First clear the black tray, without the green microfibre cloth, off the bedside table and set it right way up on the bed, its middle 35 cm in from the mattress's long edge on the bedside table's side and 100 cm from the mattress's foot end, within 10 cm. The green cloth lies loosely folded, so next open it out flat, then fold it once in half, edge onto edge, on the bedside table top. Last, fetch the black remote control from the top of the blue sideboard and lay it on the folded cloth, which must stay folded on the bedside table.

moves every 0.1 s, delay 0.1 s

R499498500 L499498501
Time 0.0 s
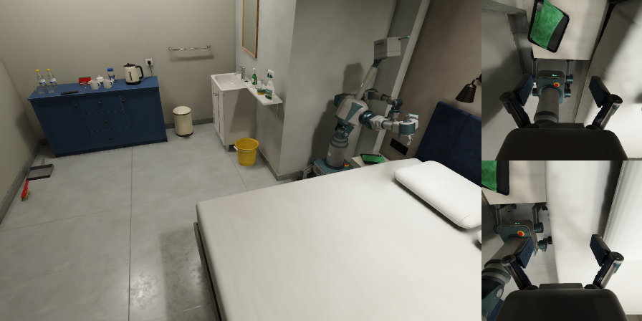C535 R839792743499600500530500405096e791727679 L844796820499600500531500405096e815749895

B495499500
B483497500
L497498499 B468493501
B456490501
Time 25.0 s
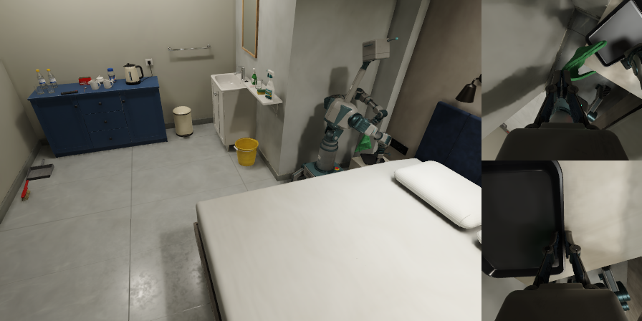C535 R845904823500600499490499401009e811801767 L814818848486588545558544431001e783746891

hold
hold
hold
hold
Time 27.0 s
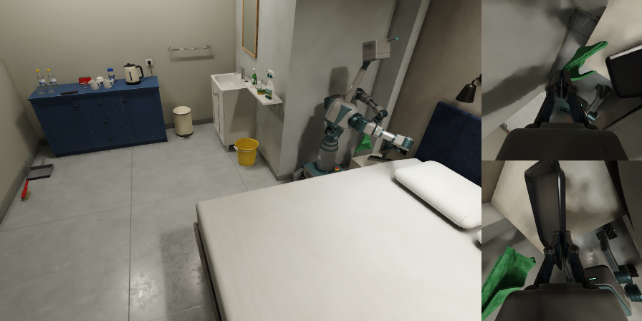C535 R840859792513594532465534413005e817773703 L814818848486588545558544431001e783746891

R493455487508507496500
R493454489508506496500e484484471
R494455491508506497500e485482475
R495457492507505497500
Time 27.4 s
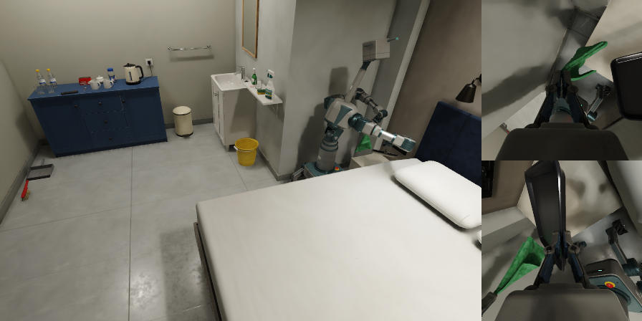C535 R837840786522589541459546421005e809766689 L814818848486588545558544431001e783746891

R496465493506504497500
R496475495504503498500
R498486498502502499500
R499494500
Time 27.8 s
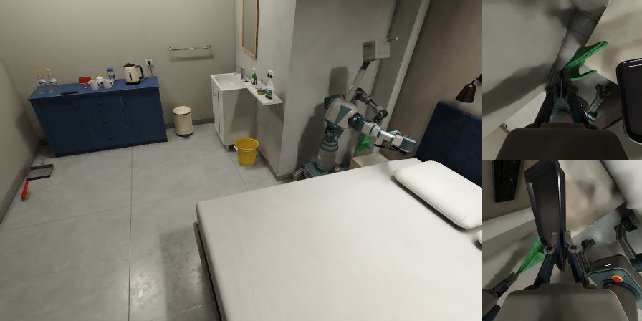C535 R836829783527585545457552426005e805763683 L814818848486588545558544431001e783746891

R499498501501500500500
hold
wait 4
R498498501
hold
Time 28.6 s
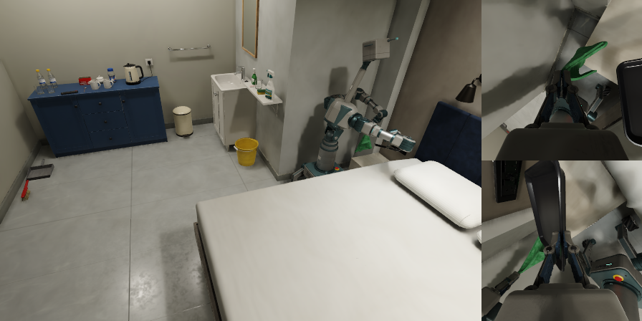C535 R836829784526585545457552427005e804763683 L814818848486588545558544431001e783746891

R499498501
hold
hold
B499500500
B494500499
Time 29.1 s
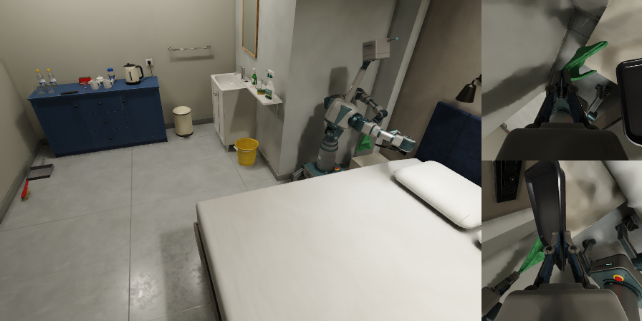C535 R836829784526585545457552427005e804763683 L814818848486588545558544431001e783746891

B487500498
B481500498
B475500498
B468500497
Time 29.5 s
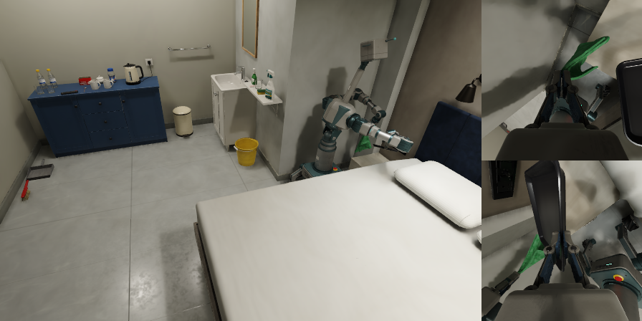C535 R829829781527585545456552427005e796763680 L807818845486588545557544431001e776746888

B462499496
B456499495
B451499494
B447500494
